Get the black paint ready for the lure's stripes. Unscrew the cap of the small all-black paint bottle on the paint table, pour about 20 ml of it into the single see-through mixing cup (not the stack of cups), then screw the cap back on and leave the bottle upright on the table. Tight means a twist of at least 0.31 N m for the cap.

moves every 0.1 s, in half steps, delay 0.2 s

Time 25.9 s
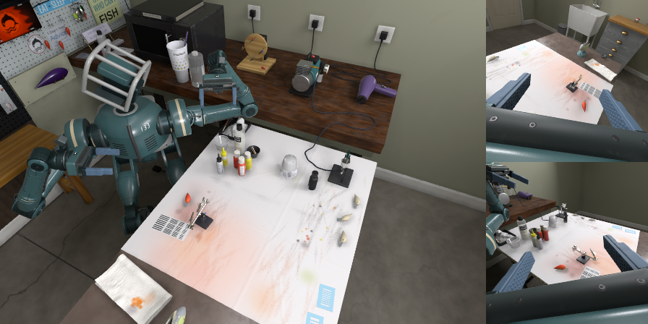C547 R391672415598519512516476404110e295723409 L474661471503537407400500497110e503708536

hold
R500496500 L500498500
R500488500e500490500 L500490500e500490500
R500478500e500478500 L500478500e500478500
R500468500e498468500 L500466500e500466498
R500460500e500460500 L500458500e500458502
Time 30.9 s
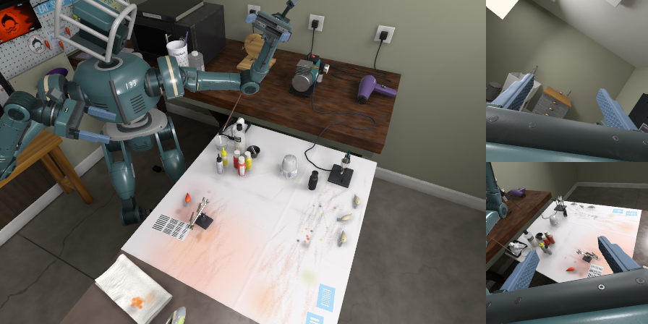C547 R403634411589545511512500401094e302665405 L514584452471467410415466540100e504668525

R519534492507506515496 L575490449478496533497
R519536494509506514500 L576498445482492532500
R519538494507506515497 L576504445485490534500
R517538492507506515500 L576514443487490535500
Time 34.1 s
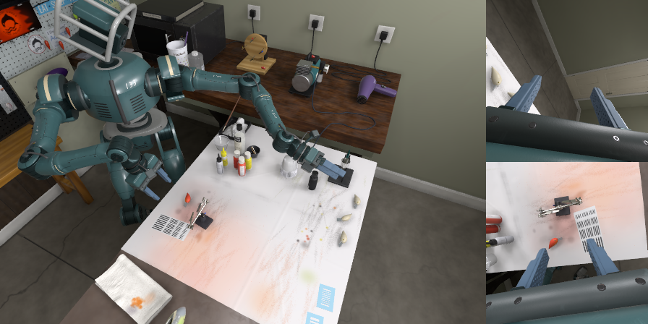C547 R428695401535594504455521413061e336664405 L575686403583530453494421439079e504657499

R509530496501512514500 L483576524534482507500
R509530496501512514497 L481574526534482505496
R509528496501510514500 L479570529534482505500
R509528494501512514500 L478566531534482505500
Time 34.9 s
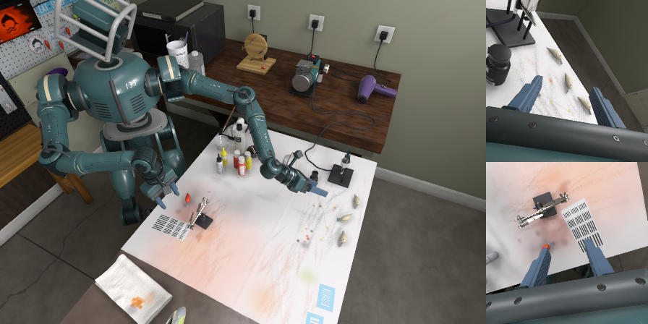C547 R432708399515599502438511423050e350664410 L567716415588548497519460410075e499664485

R505516497499510513500 L473538545532480497500e481518467
R504512497498510511497 L473530547532480497500e481516469
R504510499500508508500 L473520549530480496500
R502508500499506506500 L473512549529480494500
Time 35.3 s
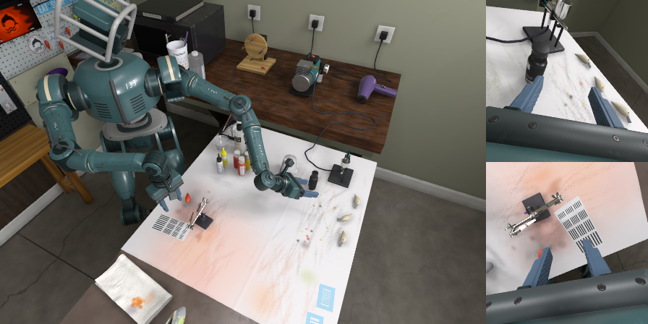C547 R434712398505600501431504428046e357664413 L561726424587545521532482407072e495668478

R502506500499504504500 L478506541523484495500
R502504498499504504500 L484500530516490497497
L492498518508494498497
hold
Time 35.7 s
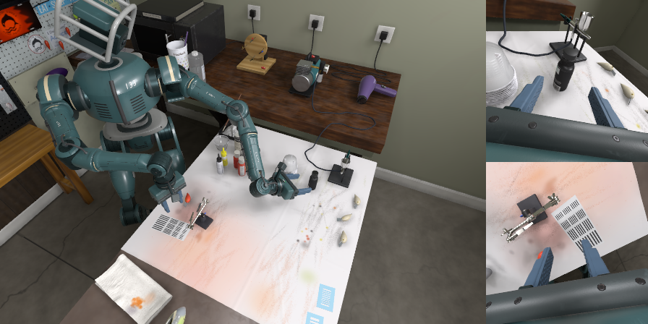C547 R434714398501600500428501431046e361664415 L556728433585536539543498410072e492672475

hold
hold
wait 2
R500502500500540500500 L518508506
R500502500500580500500 L535516513
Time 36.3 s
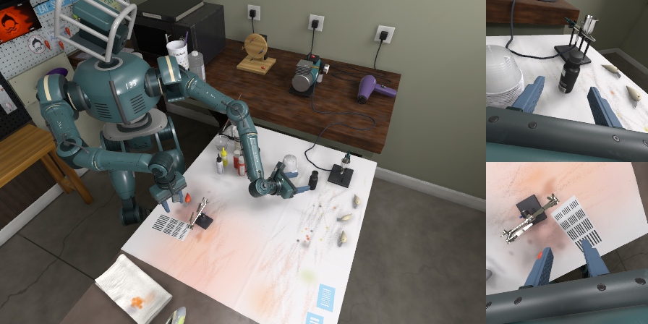C547 R434714398500600500427500432046e362663416 L556728434584535542545500410069e493672475

R500500500500598500500 L551524520
R500498500500600500500 L556526523500500500482
R500500500500600500500 L552524524
R500502500498600500500 L543520522500502500482
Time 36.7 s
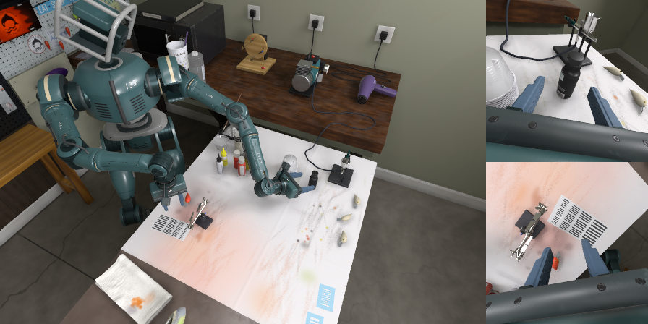C547 R434714398500600500404500472046e362664416 L562730437584535542545500411069e492675475

R500500500498600500500 L530514514
R500500500500598500500 L518508508500500498478
R500500500500598500500e503512504 L509504502
R500500500500600500500 L504500501500500500500
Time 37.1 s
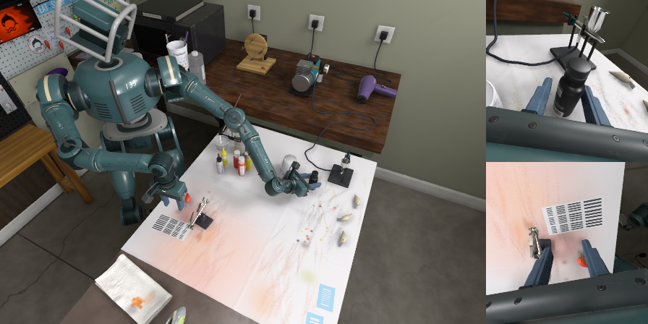C547 R434714398500600500410500544046e361665416 L572735441584535542544500410046e489680474

R500500502500600500500 L500500500
R500500500498592500500
R500500500500558500500 L500500500500500500492
R500500500500522500500
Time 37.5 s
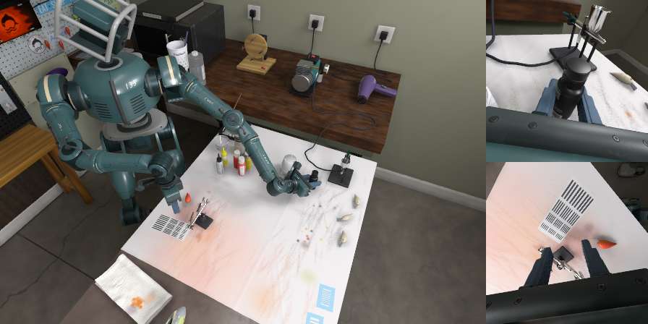C547 R434714398500600500454500589046e362667416 L573735442584534542544500410030e488681473

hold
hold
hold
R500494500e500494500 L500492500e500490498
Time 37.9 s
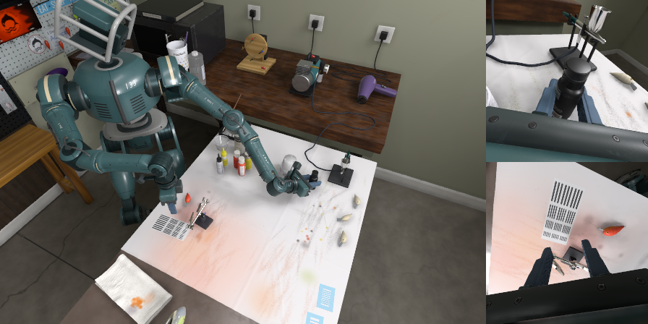C547 R434714398500600500487500599046e362667417 L573735442584534542544500410030e488681473

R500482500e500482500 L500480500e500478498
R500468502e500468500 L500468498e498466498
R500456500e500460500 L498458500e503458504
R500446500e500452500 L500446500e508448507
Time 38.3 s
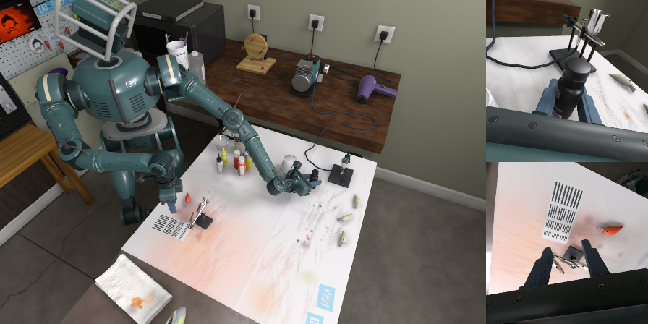C547 R434712398500600500487500599046e362665417 L573733442584534542545500410030e488679473

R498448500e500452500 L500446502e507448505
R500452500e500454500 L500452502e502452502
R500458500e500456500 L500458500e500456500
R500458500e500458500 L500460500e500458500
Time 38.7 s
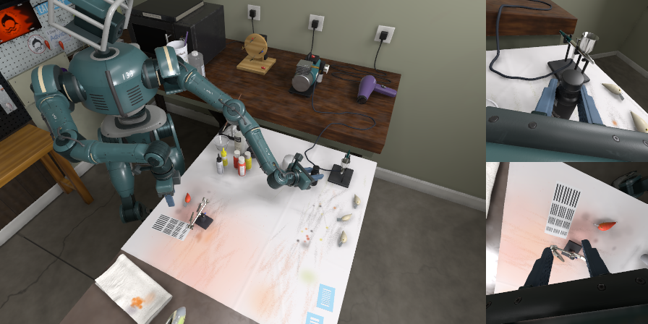C547 R434703398500600500487500599046e362655417 L573724442584534542544500410031e489668474

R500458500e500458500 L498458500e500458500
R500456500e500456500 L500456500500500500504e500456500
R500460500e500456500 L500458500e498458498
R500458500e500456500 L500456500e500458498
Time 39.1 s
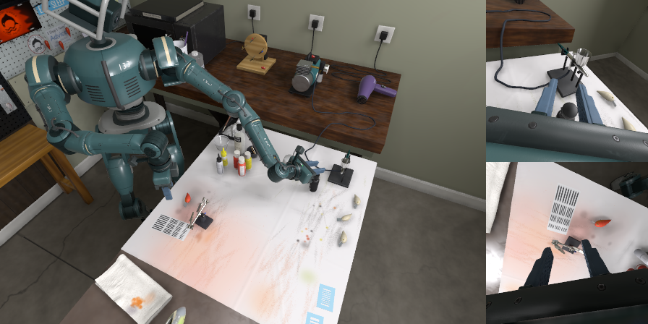C547 R434693398500600500487500599046e362646416 L573715442584534542544500410031e490659474

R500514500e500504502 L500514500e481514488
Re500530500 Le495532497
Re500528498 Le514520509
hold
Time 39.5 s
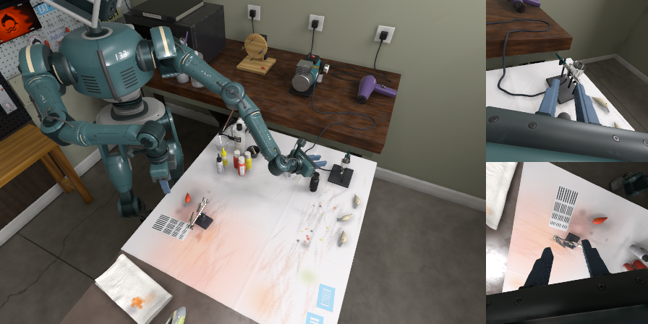C547 R434687398501600499487501599046e362640417 L573707442584534542545499410025e488654473

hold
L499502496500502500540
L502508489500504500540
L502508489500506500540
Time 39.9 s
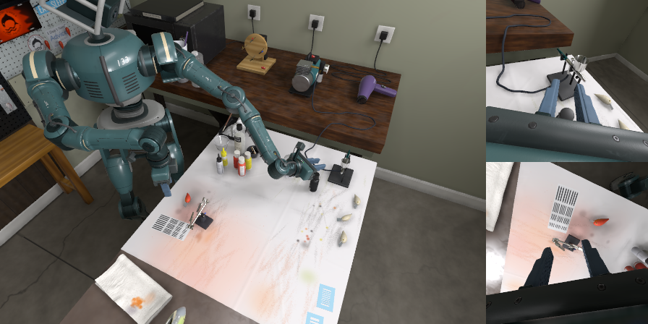C547 R434689398500600500487501599046e362643416 L573710442584534542545500410025e490656474

L500506490500506500500
hold
L502500498
hold
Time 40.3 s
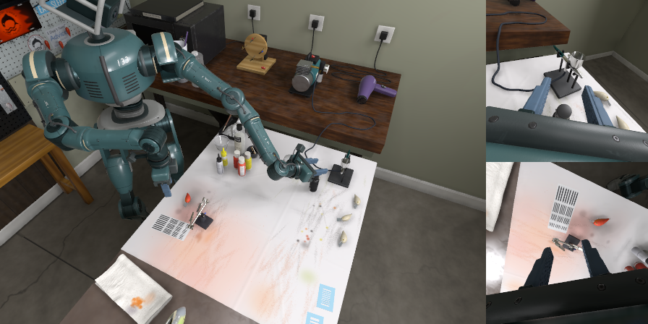C547 R434689398500600500487500599046e362643416 L573711440585534539542500409051e489657473

hold
hold
hold
R500504500 L500504500
R500514500e500516500 L500516500e502514502
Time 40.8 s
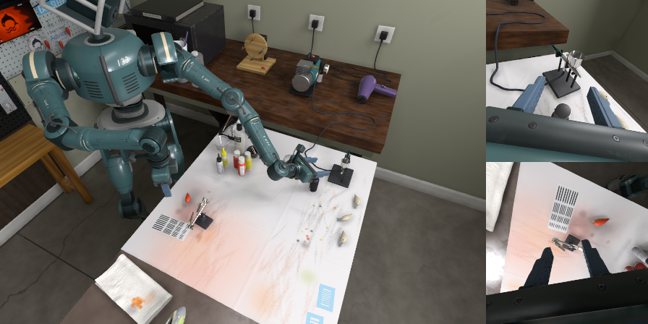C547 R434689398500600500487500599046e362643416 L573712439586534538541500409068e489657473

R500532500e500532500 L500532500e502530502
R500546500e500544500 L500546500e500544500
R500552500e500548500 L500552500e493554495
R500554500e500550500 L500554498e491556494
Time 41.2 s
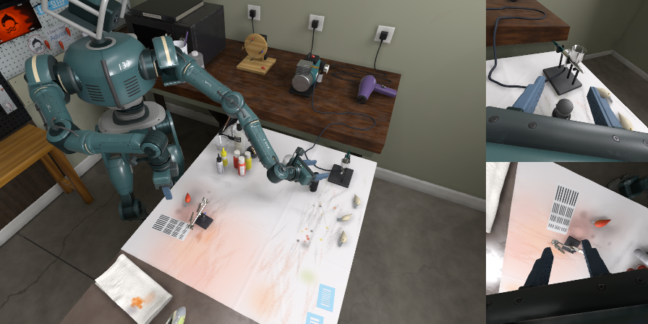C547 R434693398500600500487500599046e362647416 L573715440586534538541500409068e489661473

R500548500e500546500 L500548498e497548496
R500546500e500546500 L500546500e500546500
R500542500e500544500 L500544502e502544502
R500538500e500542500 L500538500e505538505
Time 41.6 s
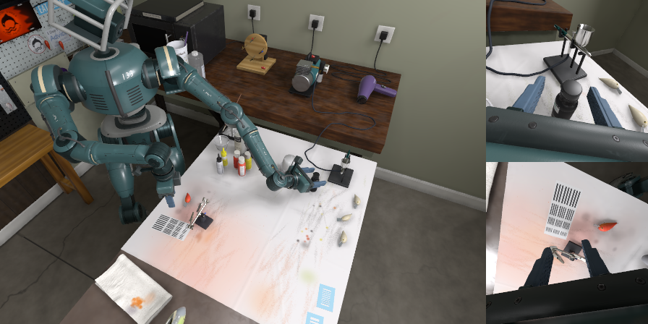C547 R434705398500600500487500599046e362657417 L573728439586534538541500409068e487672472

R500526500e500534500 L502526500e512524508
Le506512507
hold
hold
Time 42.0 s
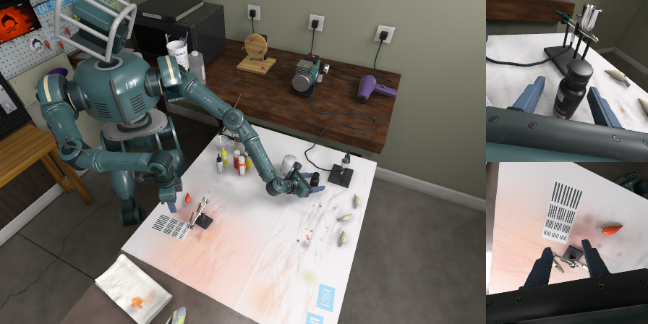C547 R434713398500600500487500599046e362666416 L573735439586534538541500409068e489680473

hold
hold
L500502498500500500478
L500502498500500500460
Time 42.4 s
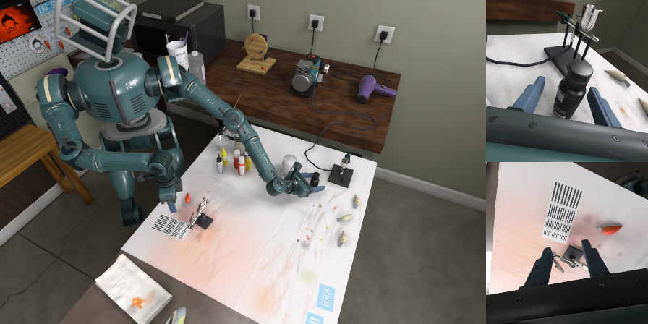C547 R434712398500600500487500599046e362666416 L573735439586534538541500409068e489680473

L500502498500500500460
L500502498500500500468
hold
L500500500
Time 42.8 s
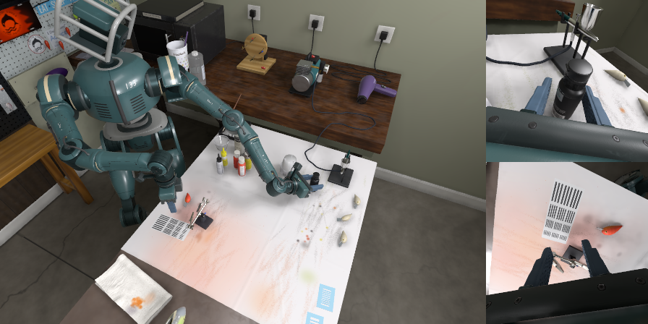C547 R434712398500600500487500599046e362666416 L573735439586534538541500409043e488681473

hold
hold
hold
L500500500500500500490
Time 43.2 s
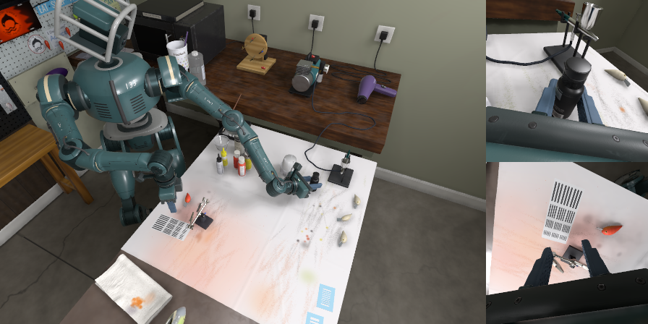C547 R434712398500600500487500599046e362666416 L573735439586534538541500409030e488681472

hold
hold
L500500500
hold
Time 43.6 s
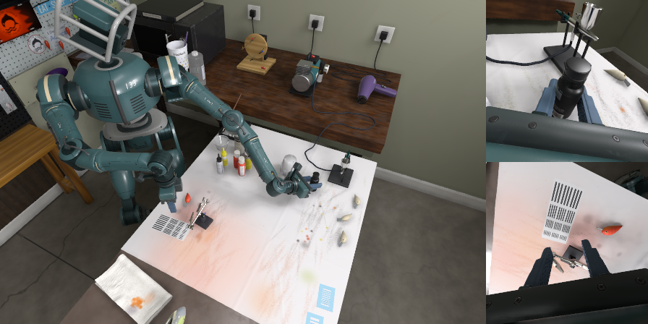C547 R434712398500600500487500599046e362666416 L573735439586534538541500409030e488681472

hold
R500498500 L500496500
R500488500e500490500 L500488500e502484502
R500474500e500476500 L500474500e500472500
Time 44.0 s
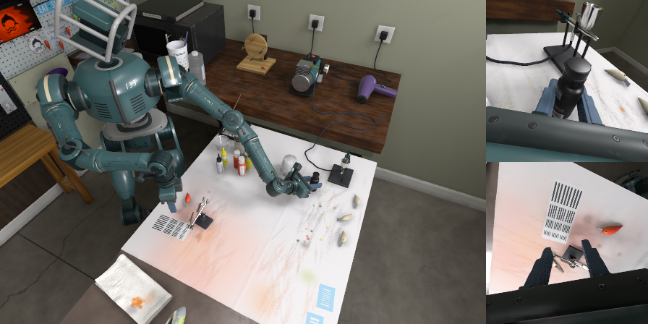C547 R434712398500600500487500599046e362666416 L573735439586534538541500409030e488681472

R500462500e500462500 L500460500e500460502
R500452500e500456500 L498452500e505452505
R500450500e500454500 L500450500e508448507
R500458500e500460500 L500456502e503456504
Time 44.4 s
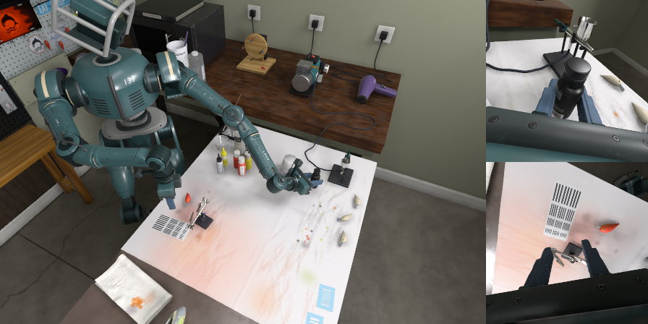C547 R434707398500600500487500599046e362661416 L573730439586534538541500409030e488675473

R500460500e500458500 L500458502e500458502
R500458500e500458500 L500458500e500458500
R500460500e500460500 L500460500e500460500
R500462500e500462500 L500462500e500462500
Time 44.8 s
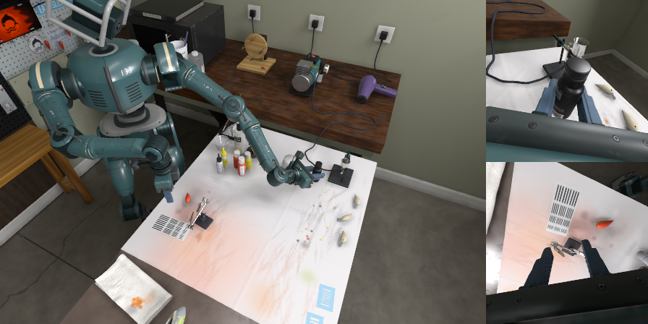C547 R434696398500600500487500599046e362652416 L573719439586534538541500409030e489665474

R500464500e500462500 L500464500e498464500
R500462500e500462500 L500462500e498462498
R500460500e500460500 L500460500e498460498
R500458500e500458500 L500458500e500458500
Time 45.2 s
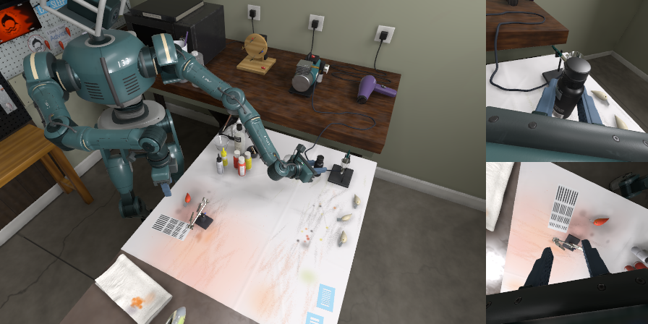C547 R434688398500600500487500599046e362643416 L573710439586535538541500409030e489657474

R500460500e500458500 L500460500e500458500
R500462500e500462500 L500460500e500460500
R500468500e500466500 L500466498e495466497
R500478500e498472500 L500480500e491478494
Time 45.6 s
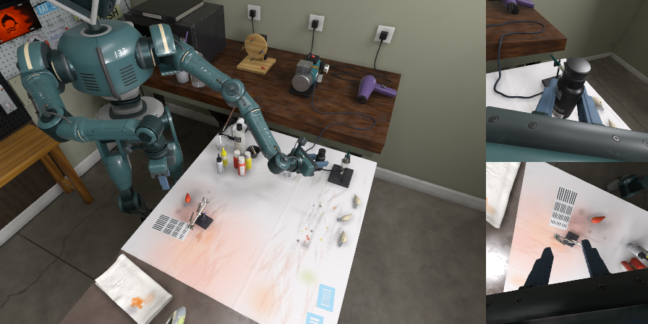C547 R434679398500600500487500599046e362635416 L573702439586534538541500409030e489648473

Le491492496
L500500500
hold
hold
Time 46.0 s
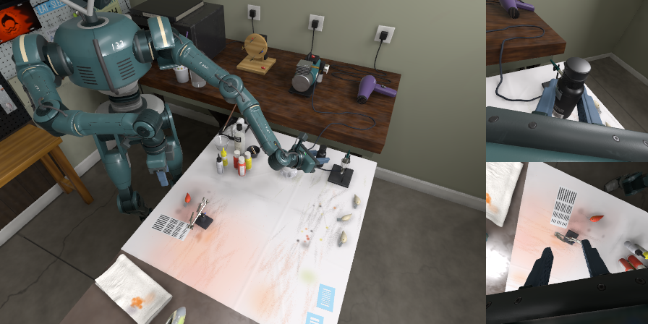C547 R434675398500600500487500599046e362629416 L573698439586534538541500409030e488643472

hold
L484498493500506500500
L467498487500512500500
L443500481500516500500
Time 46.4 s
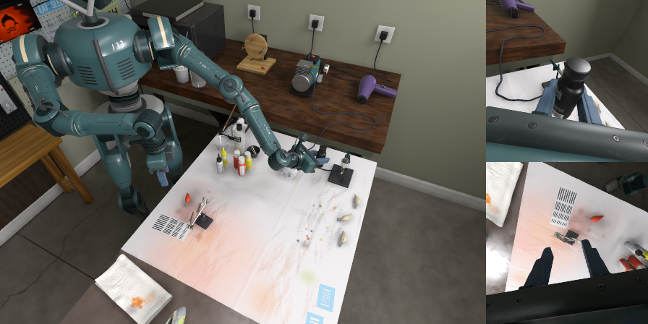C547 R434675398500600500487500599046e362629416 L573698439586534538541500409030e488644472

L423502473500522500500
L409502468500526498500
L403502467500528498500
L403502465502528500500
